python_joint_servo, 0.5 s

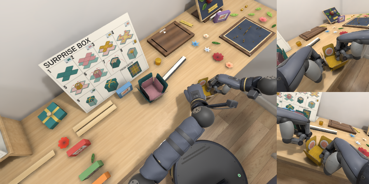R joints 59 55 -90 125 15 -45 96, 471 -86 17, 10 44 -89, 98 12 17, 0, tips 21 44 80, 17 48 124, 6 44 74, -10 40 66, -22 38 60. L joints 45 35 -69 119 23 -58 73, 475 -19 35, 3 -45 -89, -96 24 -16, 0, tips 21 -45 81, 17 -48 125, 6 -43 75, -10 -40 66, -23 -39 60. Torso joints 637. Base. Camera 361 328 653, 39 -14 -91, -45 -89 -6
right.servo_j([1.034, 0.959, -1.575, 2.182, 0.255, -0.791, 1.668])
right.gripper.move(0.000)
right.move_thumb(0.021, 0.044, 0.080)
right.move_index(0.017, 0.048, 0.124)
right.move_middle(0.006, 0.044, 0.074)
right.move_ring(-0.010, 0.040, 0.066)
right.move_little(-0.022, 0.038, 0.060)
left.servo_j([0.781, 0.602, -1.199, 2.077, 0.406, -1.013, 1.275])
left.gripper.move(0.000)
left.move_thumb(0.021, -0.045, 0.081)
left.move_index(0.017, -0.048, 0.125)
left.move_middle(0.006, -0.043, 0.075)
left.move_ring(-0.010, -0.040, 0.066)
left.move_little(-0.023, -0.039, 0.060)
torso.move(0.637)
base.move(0.000, 0.000, 0.000)

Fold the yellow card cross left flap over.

right.servo_j([1.029, 0.961, -1.579, 2.174, 0.256, -0.784, 1.666])
right.move_index(0.017, 0.047, 0.124)
right.move_middle(0.006, 0.044, 0.075)
left.servo_j([0.760, 0.558, -1.214, 2.037, 0.364, -1.008, 1.280])
left.move_middle(0.006, -0.043, 0.074)
left.move_little(-0.022, -0.038, 0.060)
